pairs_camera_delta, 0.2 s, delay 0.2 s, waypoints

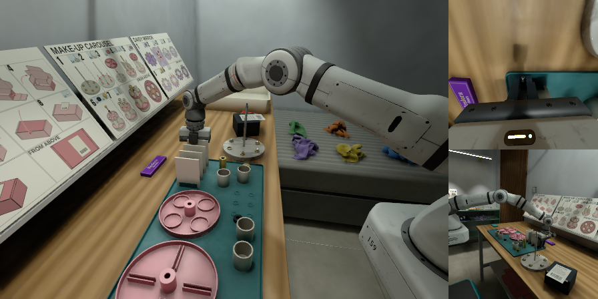R -110 33 871, -3 93 37, 100 5 -5, 12. Camera 483, 2 -87 -50

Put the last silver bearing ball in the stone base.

position x=+2 y=-5 z=-2 rotation rx=+0.2 ry=-0.3 rz=+0.2 grip=-12
